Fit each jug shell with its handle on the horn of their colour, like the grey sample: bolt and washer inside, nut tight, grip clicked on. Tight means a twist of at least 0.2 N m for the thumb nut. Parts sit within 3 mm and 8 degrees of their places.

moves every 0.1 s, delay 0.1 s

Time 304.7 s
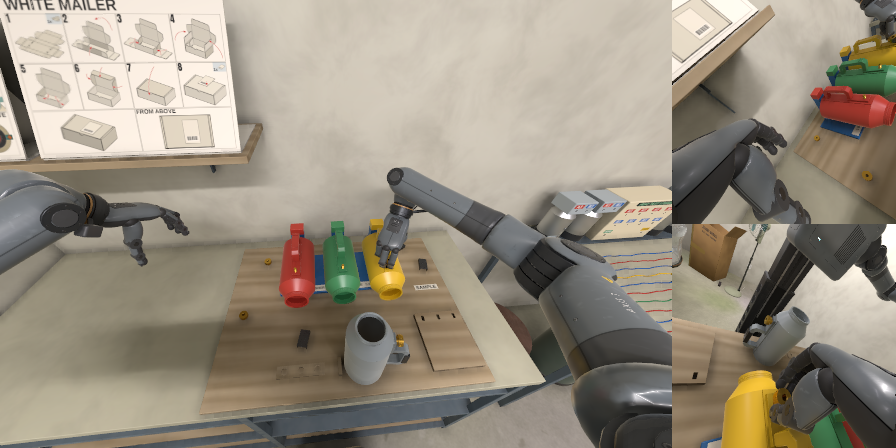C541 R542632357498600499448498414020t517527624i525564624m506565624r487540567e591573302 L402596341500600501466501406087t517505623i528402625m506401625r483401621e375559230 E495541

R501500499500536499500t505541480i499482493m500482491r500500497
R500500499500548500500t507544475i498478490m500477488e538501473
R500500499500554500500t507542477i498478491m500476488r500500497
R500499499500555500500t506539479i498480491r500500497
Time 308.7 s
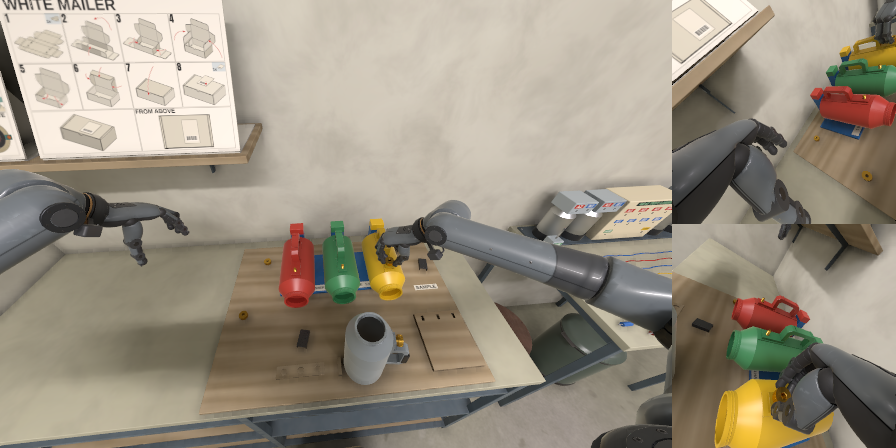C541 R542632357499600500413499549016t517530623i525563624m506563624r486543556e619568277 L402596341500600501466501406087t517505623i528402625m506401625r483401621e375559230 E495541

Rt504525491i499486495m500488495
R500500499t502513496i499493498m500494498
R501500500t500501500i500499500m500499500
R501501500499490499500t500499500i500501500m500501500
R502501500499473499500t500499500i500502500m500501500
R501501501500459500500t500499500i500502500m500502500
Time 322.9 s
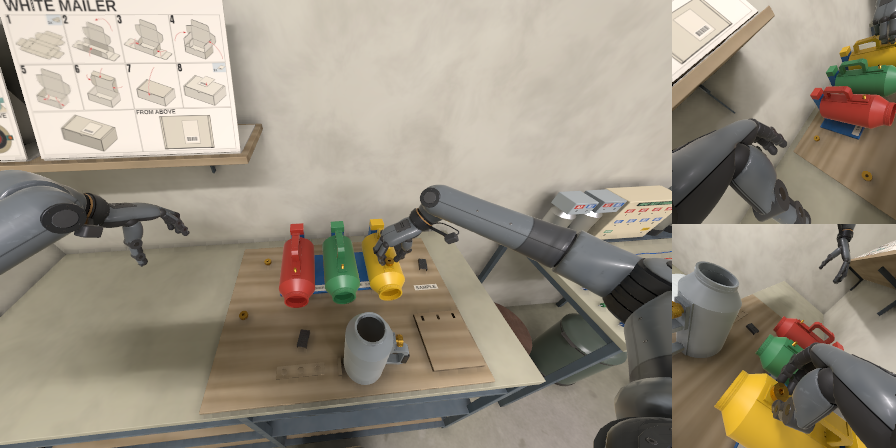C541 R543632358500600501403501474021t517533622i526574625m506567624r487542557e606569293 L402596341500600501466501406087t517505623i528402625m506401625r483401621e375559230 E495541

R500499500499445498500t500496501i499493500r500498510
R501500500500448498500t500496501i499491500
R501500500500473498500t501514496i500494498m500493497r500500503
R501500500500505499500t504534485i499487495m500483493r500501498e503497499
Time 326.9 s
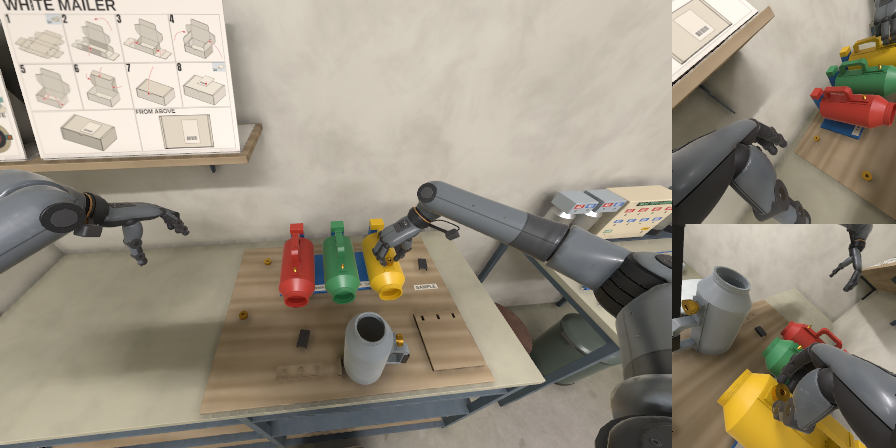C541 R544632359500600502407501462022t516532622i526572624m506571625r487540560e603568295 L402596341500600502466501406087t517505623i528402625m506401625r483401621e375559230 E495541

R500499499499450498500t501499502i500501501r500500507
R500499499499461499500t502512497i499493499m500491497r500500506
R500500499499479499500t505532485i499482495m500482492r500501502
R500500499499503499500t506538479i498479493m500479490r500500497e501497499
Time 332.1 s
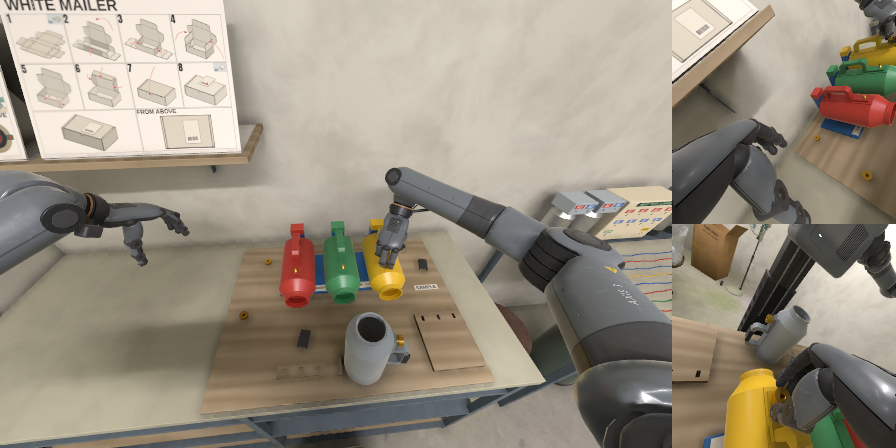C541 R543632358500600501442501418020t517529623i525566625m506565625r487540566e595568302 L402596341500600501466501406087t517505623i528402625m506401625r483401621e376559230 E495541

R502500499500552501500t506544475i498477490m500478488
R501499500500555501500i498476490m500476488r500500497
R500499500501554501500t508542477i498477491r500500497e537488467
R500500500501553501500t509539480i498479492m500477490
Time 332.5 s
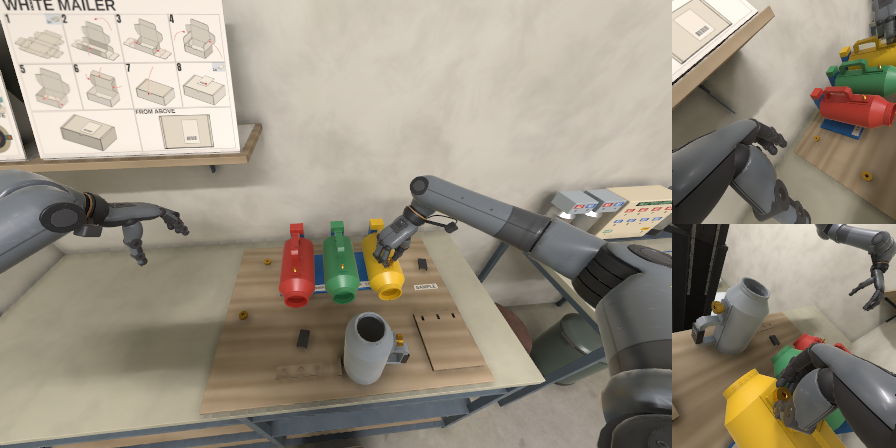C541 R543632358501600501402501479016t514533622i525564624m506565624r487540563e610566289 L402596341500600502466501406087t517505623i528402625m506401625r483401621e375559230 E495541

R501500500501549501500t506527489i499486495m500485494
R501500500501539501500t501507498i500497499m500496499r500500501
R500500500501524501500t500499500i500501500m500501500r500500502
R501500501500501501500i500501500
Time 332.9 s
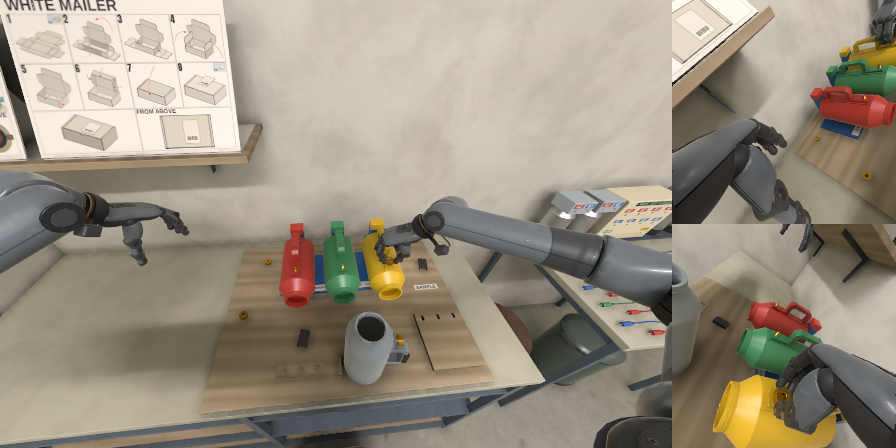C541 R543632358501600501409501541018t513531622i525565624m506566625r487540562e618561281 L402596341500600502466501406087t517505623i528402625m506401625r483401621e375559230 E495541

R501500501500480500500t500499499i500502500m500501499
R501500501500463499500t500499499i500502500m500502499
R500500501500453499500t500498499e477512527
R499500501499448500500i500501500m500502500
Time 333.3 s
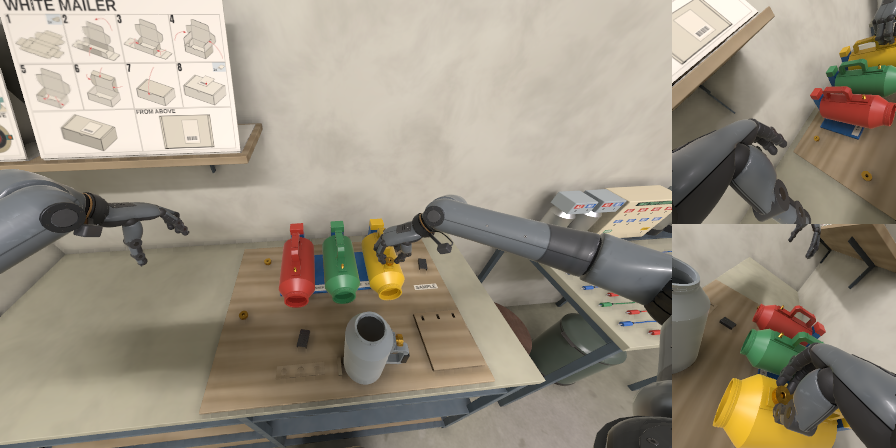C541 R543632358501600501400501508023t514530622i525569624m506569624r487540563e613564287 L402596341500600502466501406087t517505623i528402625m506401625r483401621e375559230 E495541

R499500500499446499500t500499500m500499500
R499499500499445499500i500500499
R500499500499446499500t503498502i500498500r500500504e458501530
R500499500499456499500t503500502i500497500m500501500
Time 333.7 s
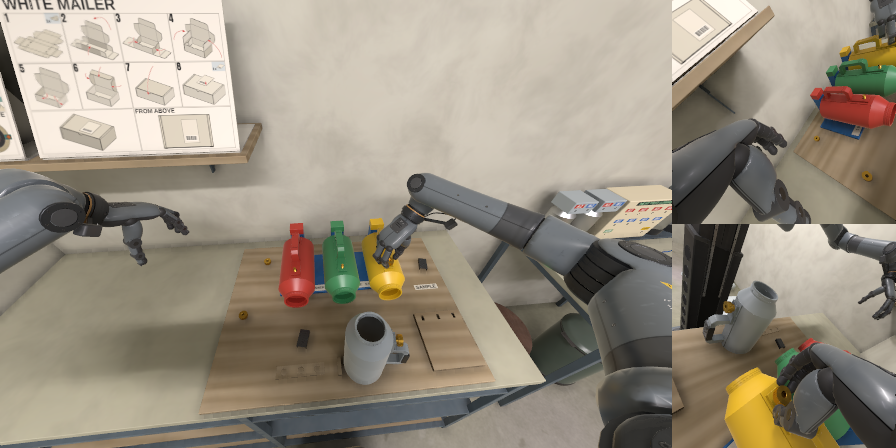C541 R543632358500600501424501435024t514528622i526569624m506569624r487540563e596568300 L402596341500600501466501406087t517505623i528402625m506401625r483401621e375559230 E495541

R500499500500471499500t503501502i500498501
R500500499500494499500t501503501i500497501
R501499500500516500500t501504500i500496500
R501500499500536500500t501510498i500495499m500496499
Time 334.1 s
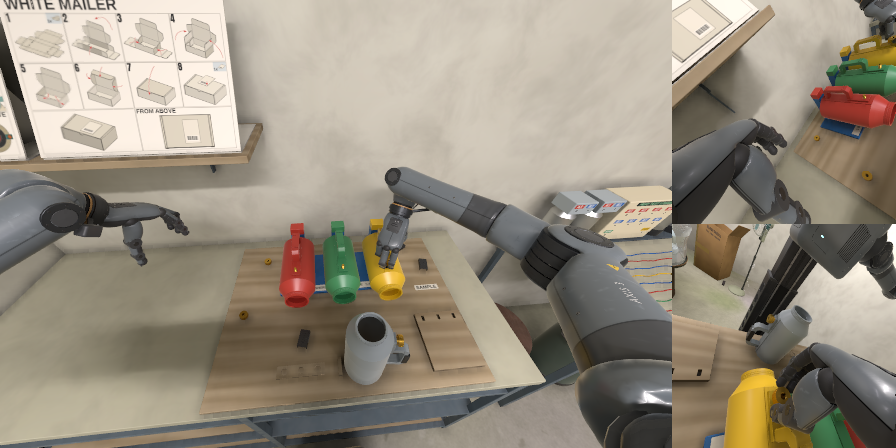C541 R543632358500600501445501416023t517529624i525566625m506570624r487540567e593568302 L402596341500600501466501406087t517505623i528402625m506401625r483401621e376559230 E495541

R501500499501548501500t503529488i499486495m500486495r500500497e538497475
R500500499501554501500t506542477i498478491m500479491
R500499500501555501500t507542476i498477490m500477490r500500497
R499499500501553502500t506539478i498478491r500500497e533484469
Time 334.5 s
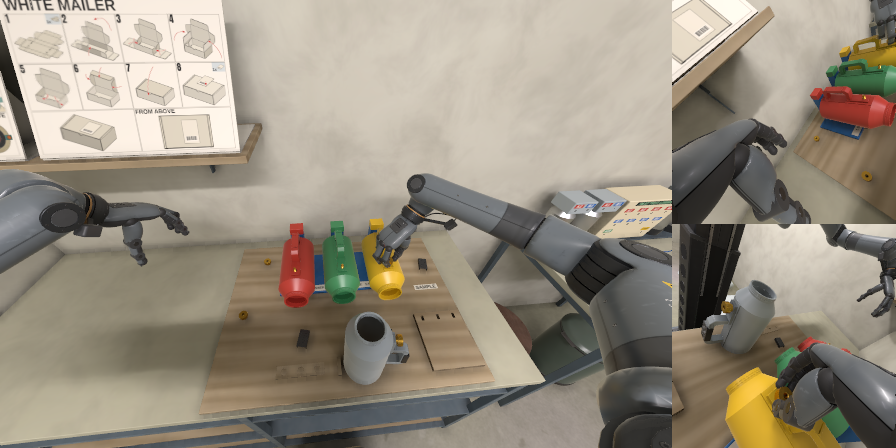C541 R543632358501600501404502472014t517535622i525563624m506569624r487540564e609566290 L402596341500600501466501406087t517505623i528402625m506401625r483401621e375559230 E495541

R500499501501550502500t506535481i498479492m500477490r500500497
R500499502501542501500t505533483i498481493m500479491r500500497
R500499503501532501500t505529486i499484494m500482493r500500497
R500499503501519501500t504526489i499487495m500484494
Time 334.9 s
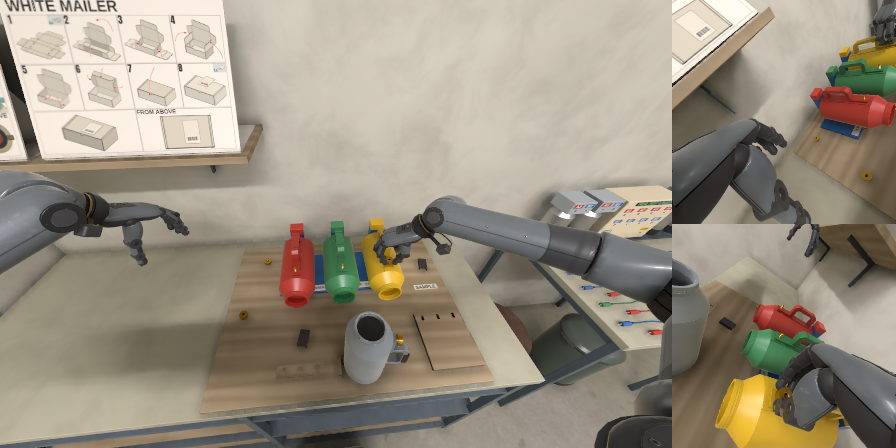C541 R543632358501600500407501538014t516535622i525563624m506569624r487540561e618560281 L402596341500600502466502406087t517505623i528402625m506401625r483401621e375559231 E495541

R500499503501508501500t503522491i499489496m500486495r500501497
Rt503520493i499490497
Rt503519493i499491497m500488495
Rt502516494i499493497m500490496r500501499
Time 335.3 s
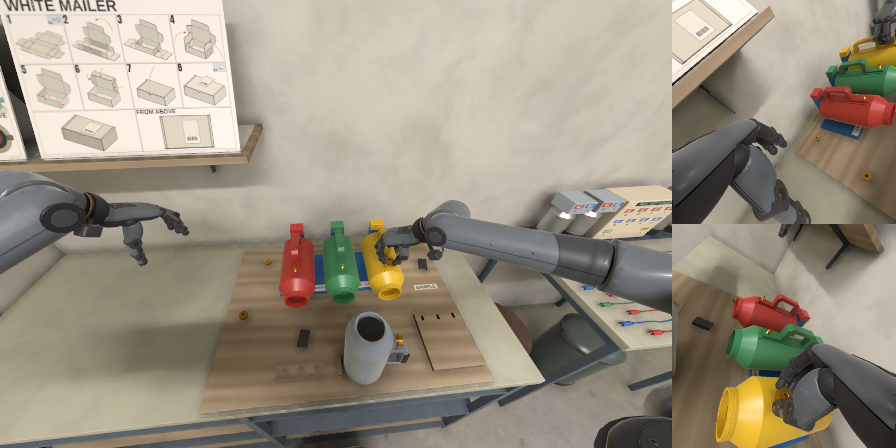C541 R543632358500600501413500549015t517533623i525563624m506568624r487541557e619559280 L402596341500600502466501406087t517505623i528402625m506401625r483401621e375559230 E495541

R501499503t501507498i500497499m500496499
R502499504501499499500t499500500i500501500m500501500r500500501
R502499505501486499500t499500500m500502500r500499501
R502499504500470499500t500500499i500502500m500502500
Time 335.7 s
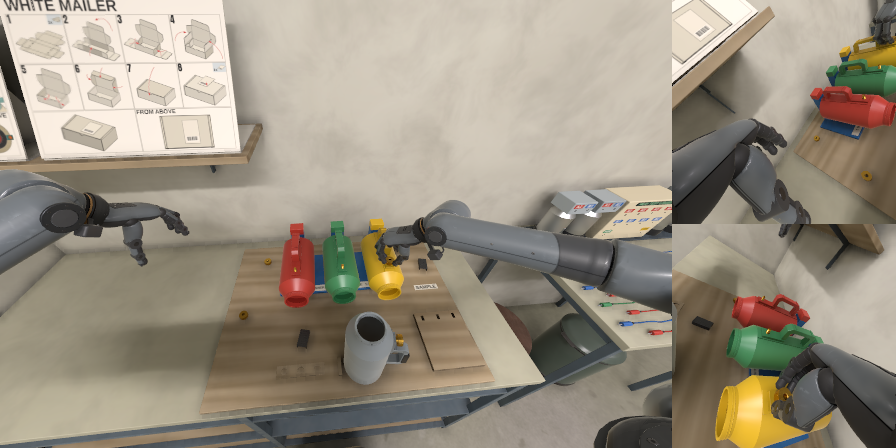C541 R543632358501600501411500546018t517531623i525564624m506569624r487542557e618560281 L402596341500600502466502406087t517505623i528402625m506401625r483401621e375559230 E495541

R501500504500459499500t500499499i500502500m500503500
R500500503500452499500t500498499i500502500m500503500
R500499502499447499500m500501500
R500499500499445499500m500498500e461510536
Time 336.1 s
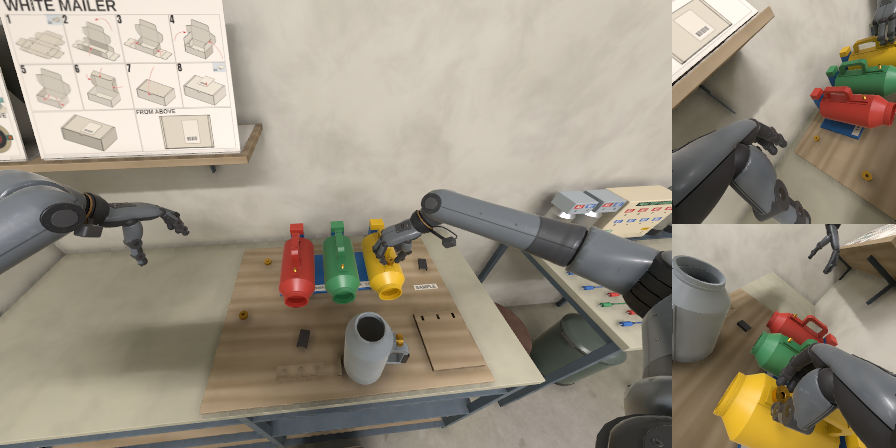C541 R543632359501600502401501486025t517529623i525568624m506572624r487541558e608566291 L402596341500600501466501406087t517505623i528402625m506401625r483401621e375559230 E495541

R499499500499444499500t500501501i500501500m500497500r500499509
R500499500499444499500m500496500
R500500500499455499500m500496500
R500499500500485499500i500499500m500499500
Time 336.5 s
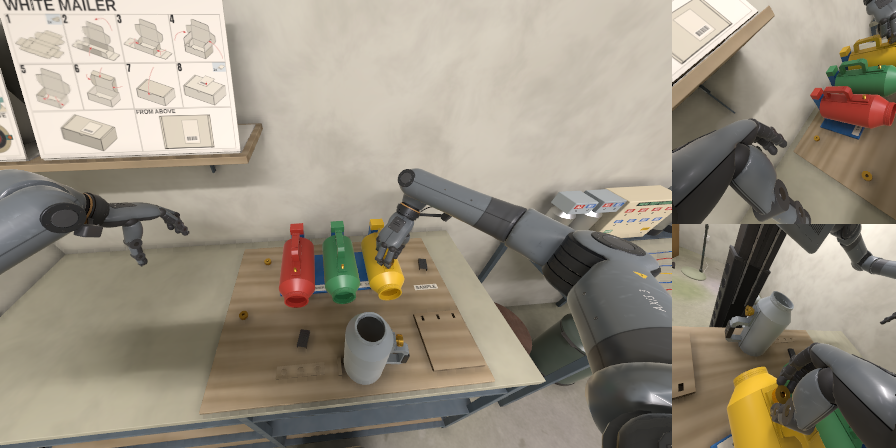C541 R543632358500600501440501420023t517529623i526570625m506569624r487540566e592568303 L402596341500600502466501406087t517505623i528402625m506401625r483401621e375559230 E495541

R500500500500515500500t502522492i499488497m500490496r500500499e511497494
R502500499500537500500t506541479i498477492m500480491r500500497
R502499498500549501500t508547470i498472489m500475487
R501499499501555501500t508544472r500500497e542492468
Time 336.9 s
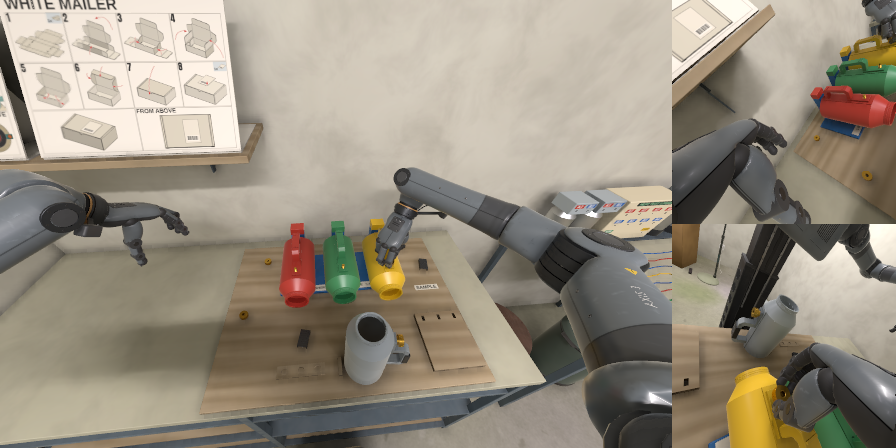C541 R543632359501600501420502439016t516535622i525567624m506567624r487540565e601567297 L402596341500600501466501406087t517505623i528402625m506401625r483401621e375559230 E495541

R500499500501555501500t509543473m500474487r500500497
R500499500501553501500t510541475i498474490m500475488r500500497
R500499500501549501500t507532484i498480494m500481492
R500499501501540502500t502512496i499493498m500493498r500500501
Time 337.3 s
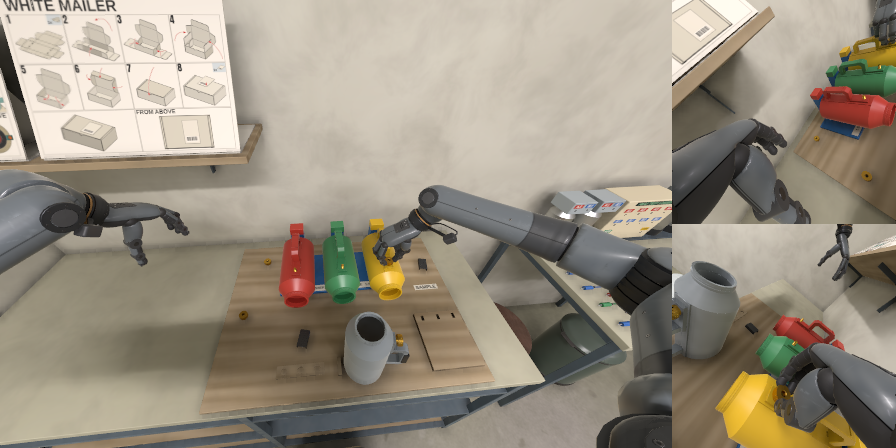C541 R543632358502600500401502514015t515535622i525567624m506567624r487540561e616562284 L402596341500600502466501406087t517505623i528402625m506401625r483401621e375559230 E495541

R500499501501528502500t499500500i500501500m500501500r500500502e510487488
R500500501501506501500t499499500m500502500
R500500502501484499500t500499500i500502500
R500501502500466499500t500499499i500502499m500502499
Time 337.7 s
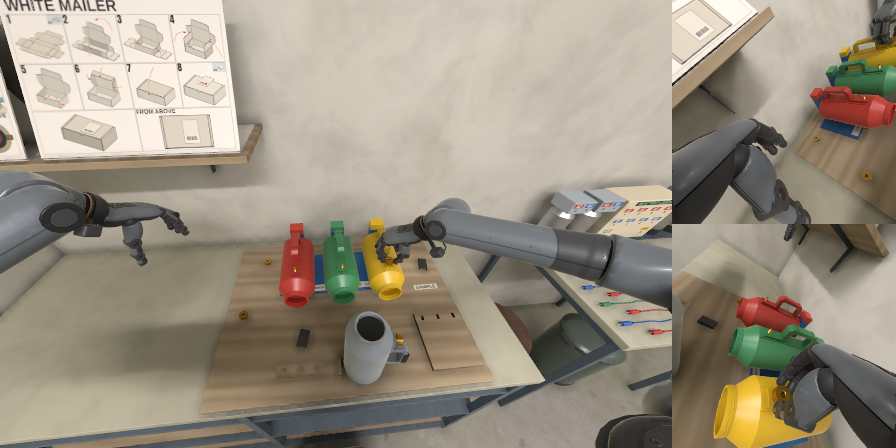C541 R543632359501600501408500539020t514533622i526569625m506569625r487540563e617559283 L402596341500600502466502406087t517505623i528402625m506401625r483401621e375559230 E495541

R500500502499455499500t500499499
R499500501499448500500i500501500m500501500
R499499500499445500500m500498500
R499499499499444499500i500499500m500497500e459508534
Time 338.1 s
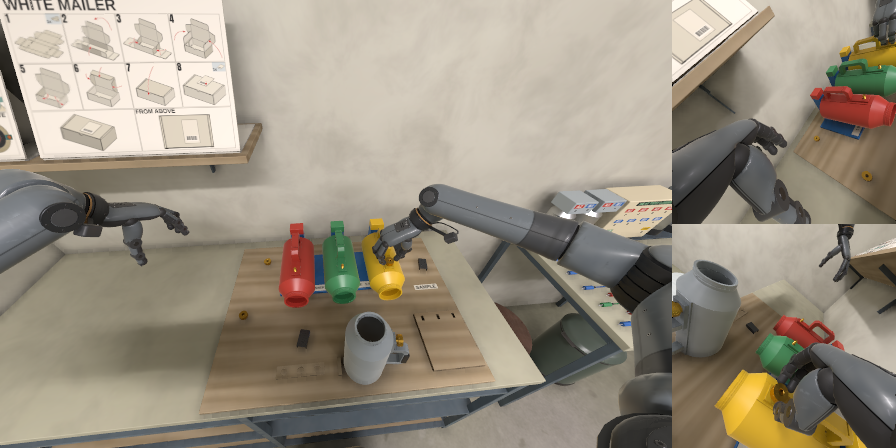C541 R544632359501600502403501474023t515531622i526572624m506570624r487540563e606566294 L402596341500600501466501406087t517505623i528402625m506401625r483401621e375559230 E495541

R499499499499445499500t502496502i500501500m500500501r500500504
R499499499499453499500t502499502
R499500499499466499500
R500500499499489500500t501500500m500498499
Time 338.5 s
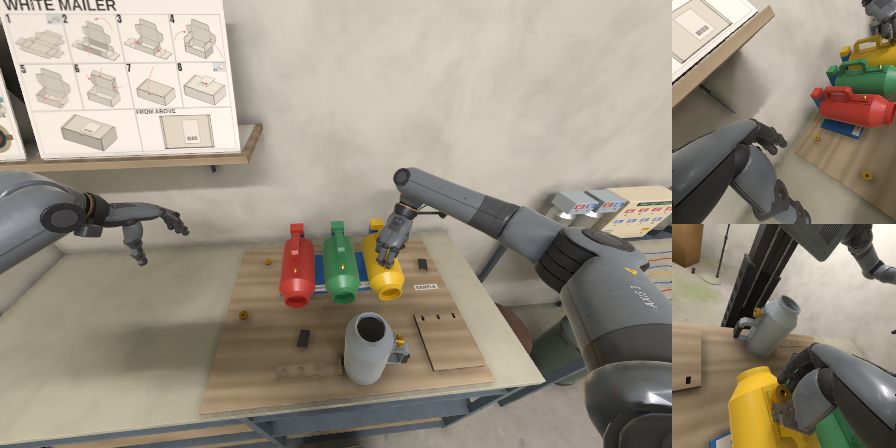C541 R544632359501600502445502417026t516529623i526573624m506570625r487540566e591567304 L402596341500600501466501406087t517505623i528402625m506401625r483401621e376559230 E495541

R501500499499512500500t502515495i499492499m500490497r500500499e507498497
R501500499500532500500t505533485i498481495m500481492r500500497
R501500499501546501500t508546472i498473491m500474487
R501499499501554502500m500474487r500500497e543493469
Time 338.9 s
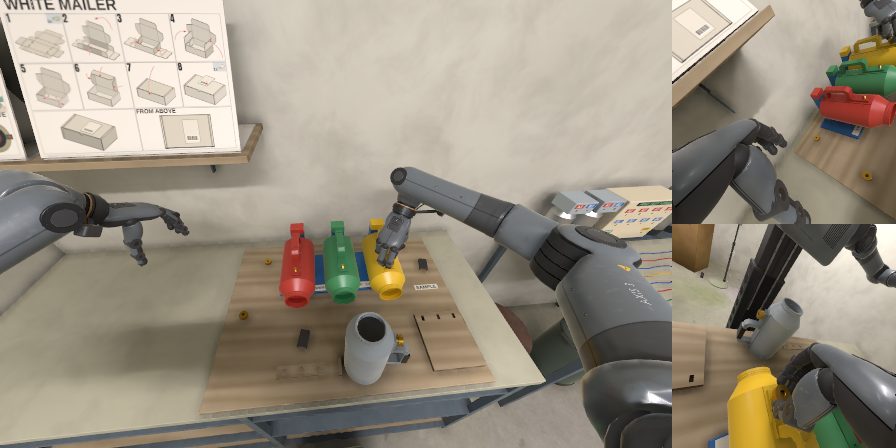C541 R543632359502600501426502433016t517535622i526569624m506567624r487540565e600567298 L402596341500600501466501406087t517505623i528402625m506401625r483401621e375559230 E495541

R500499499501555502500t508543473i498475491m500473487r500500497
R500499499501554502500m500473486r500500497
R500499500501552501500t507540476i498476492m500474487
R499499501501544501500t504521491i499489497m500487495r500500499
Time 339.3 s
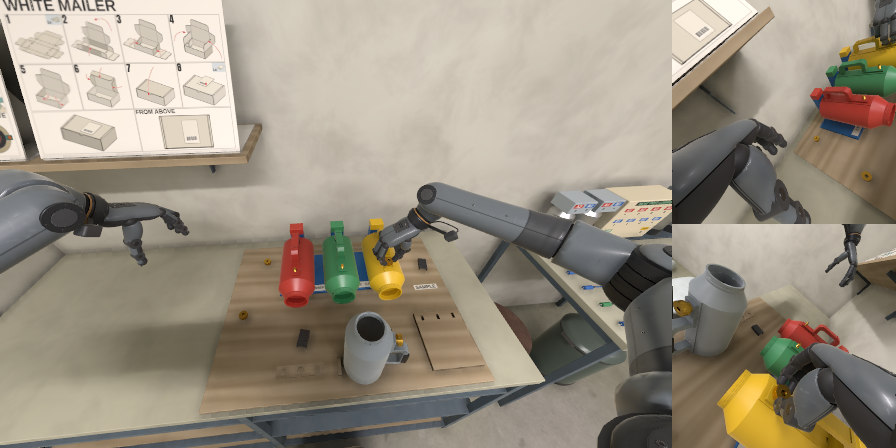C541 R544632359502600501400501507015t516536621i525568624m506567624r487540561e615561285 L402596341500600502466501406087t517505623i528402625m506401625r483401621e375559230 E495541

R499499501501534502500t501500500i500501500m500500499r500500502e513486484
R499499502501515502500t501500500m500501500r500500502
R500500502500492501500t500499500i500502500m500502500
R500501502500472499500t500500499i500501500m500502500
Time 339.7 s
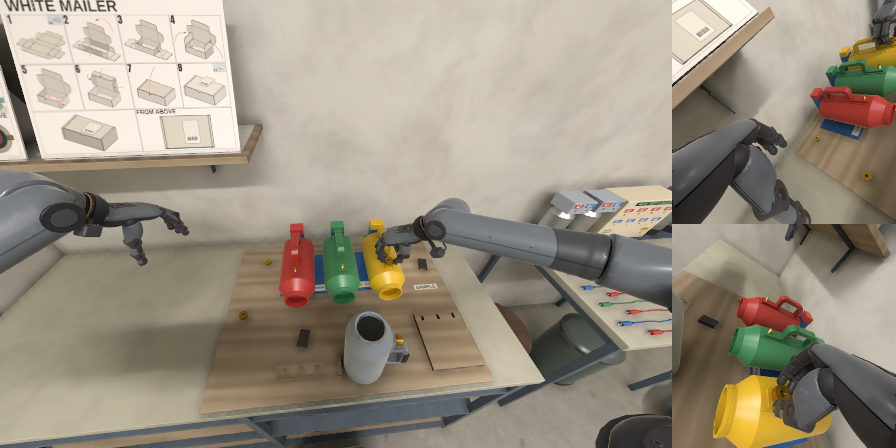C541 R543632359501600501409500542020t516533622i526570624m506568624r487540562e617559282 L402596341500600502466502406087t517505623i528402625m506401625r483401621e375559230 E495541

R500500501500457499500i500501500
R499500500499449499500m500500499
R499500500499445500500m500499500
R499500500499444500500
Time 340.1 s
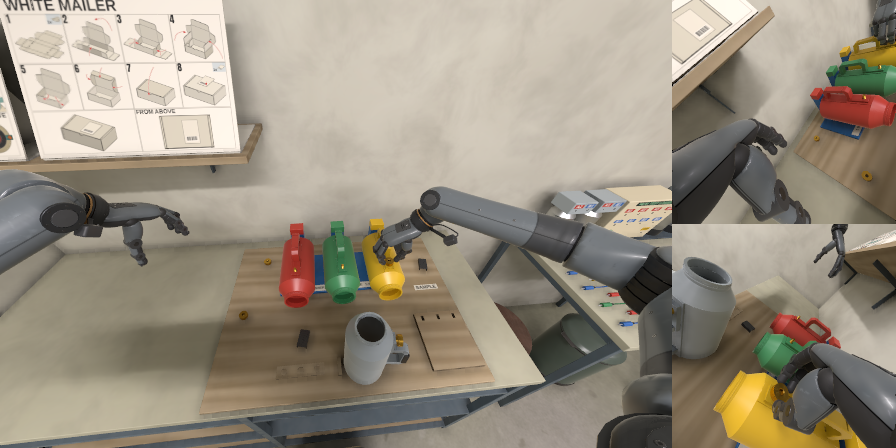C541 R544632359501600502402502480022t516533621i526572624m506569624r487540563e607565293 L402596341500600502466501406087t517505623i528402625m506401625r483401621e375559230 E495541

R499499499499444499500t501496502i500500501m500500501r500500504
R499499499499450499500t502510498i499493499m500494498r500500502
R499499499499462499500t504528488i499484496m500484493r500501499
Rt507543474i498475491m500476488r500500497
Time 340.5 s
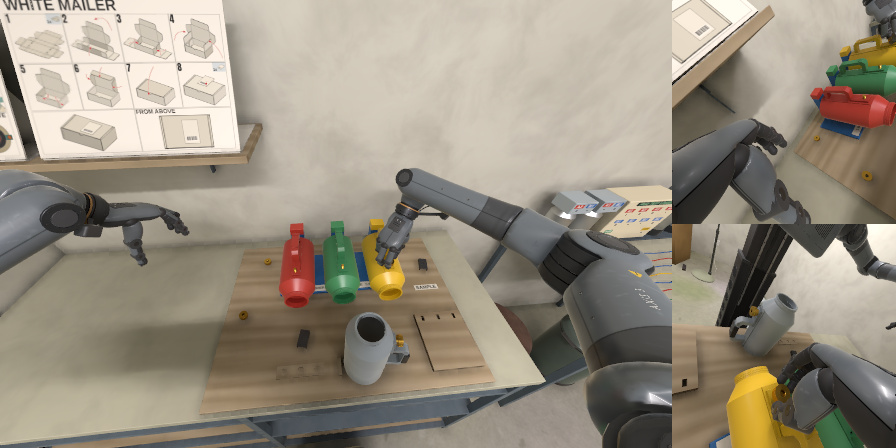C541 R543632359500600502442501419019t517534622i526570624m506568624r487540565e592568303 L402596341500600501466501406087t517505623i528402625m506401625r483401621e375559230 E495541

R501499499499505500500t506540476m500479490r500500497e503496499
R501499498500527500500t505535481i498478493m500479491r500500497
R501499498501543500500t506533482
R501499498501552501500t508538478i498476492m500476489r500500497
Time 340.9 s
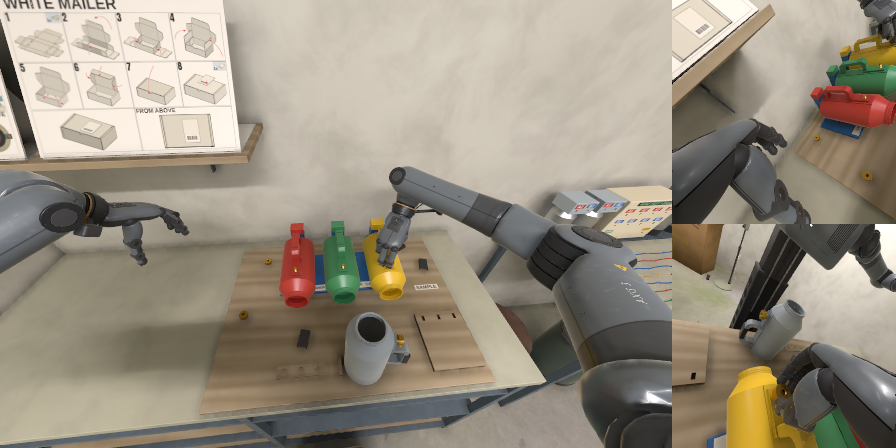C541 R543632358501600501429502429016t515537621i526570624m506568624r487541561e599567299 L402596341500600501466501406087t517505623i528402625m506401625r483401621e375559230 E495541

R501499499500555502500t509541475i498474491m500475488r500501497e542490466
R500499499500555502500t509539476i498475491m500476488
R500500500501553501500t508537478i498476491r500501498
R499499500501548501500t508534481i498478492m500478489r500501499
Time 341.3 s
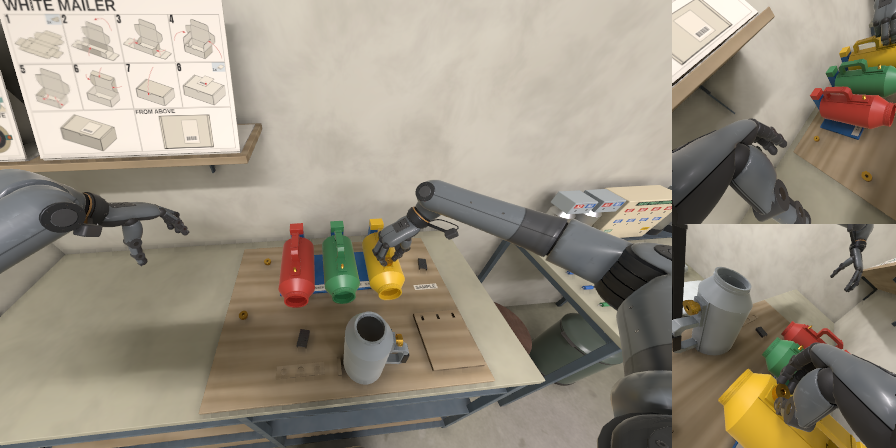C541 R543632359502600501400502501015t516537621i526570624m506567624r487542558e614562286 L402596341500600501466501406087t517505623i528402625m506401625r483401621e375559230 E495541

R500499500501538502500t507533482i498478493m500479490r500501499
R499499501501525502500t506532483i498479494m500480491
R499499502501512501500t505531484i498480494m500482491
Rt504529486i498481494m500484493
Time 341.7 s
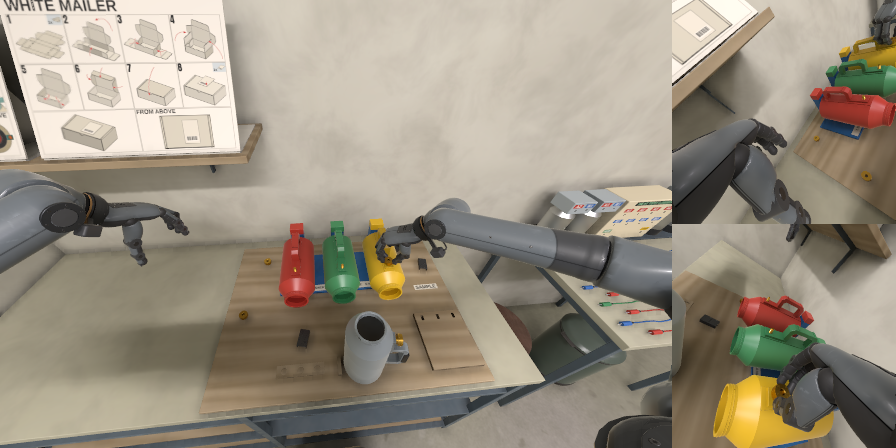C541 R543632358501600501412500547015t518536621i526570625m506565624r486543557e618559280 L402596341500600502466501406087t517505623i528402625m506401625r483401621e375559230 E495541

hold
Rt504528486m500486493
Rt502518493i499488497m500491496
Rt500503499i500498500m500499500
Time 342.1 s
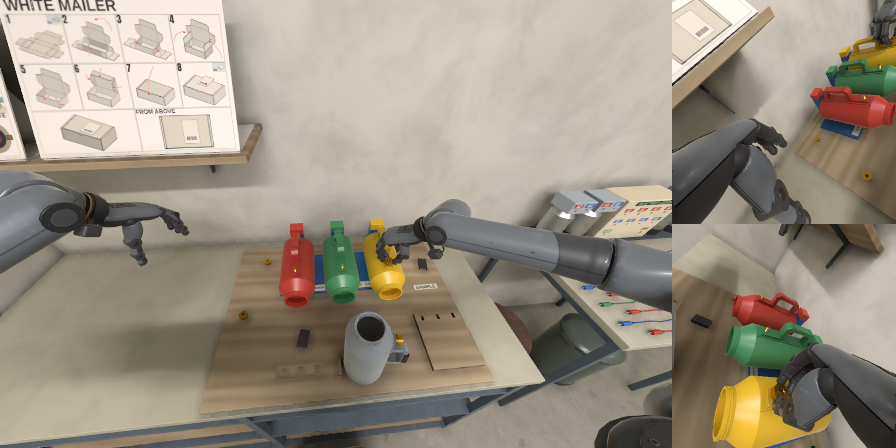C541 R544632358501600501412500548015t517536622i526570624m506565624r486543557e618559280 L402596341500600502466501406087t517505623i528402625m506401625r483401621e375559230 E495541

Rt500499500i500501500m500501500
Ri500502500m500502500
Rt500500499i500503500m500503500
Rt500500499i500503500m500503500
